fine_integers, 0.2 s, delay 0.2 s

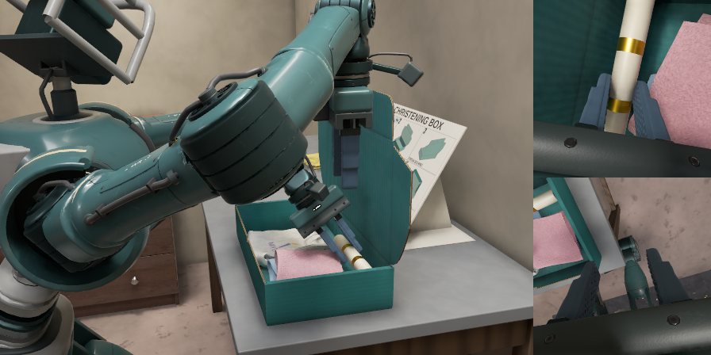R 405 -226 291, 0 1 -100, -18 -98 -1, 50. L 501 -10 63, 49 -38 -79, -84 4 -54, 24. Base. Camera 148 -862 497, 22 93 -29, 97 -24 -4
40529,-22603,29107,-31231,2814,7,4957,50139,-1048,6328,-18605,21623,-9634,2441,0,0,0

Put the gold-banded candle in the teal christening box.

40509,-22622,29107,-31228,2812,6,4957,50198,-1038,5244,-18603,21619,-9644,1995,-1,8,0
